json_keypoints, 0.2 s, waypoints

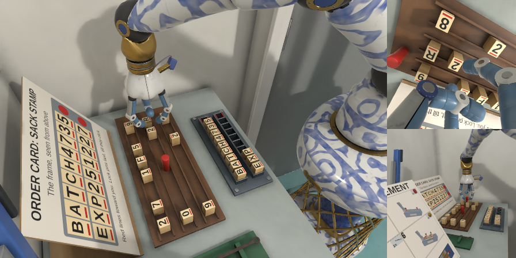R 516 -263 80, 0 -1 -100, 10 100 -1, 36, tips 0 29 102, 21 12 147, -21 12 147. Base. Camera 627 233 568, -29 -62 -73, -91 42 1
{"arm": {"points": [516.6, -261.8, 199.9, 513.7, -290.2, 80.1, 519.1, -234.9, 79.7], "thumb": [0.0, 28.8, 102.3], "index": [20.8, 12.3, 147.1], "middle": [-21.2, 12.1, 146.9]}, "base": [0.0, 0.0, 0.000]}

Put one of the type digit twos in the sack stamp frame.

{"arm": {"points": [518.4, -264.5, 192.6, 518.0, -293.3, 72.9, 520.0, -238.6, 72.3], "thumb": [0.0, 28.2, 101.9], "index": [20.8, 12.4, 147.0], "middle": [-21.7, 12.6, 146.9]}, "base": [0.2, 0.3, 0.000]}
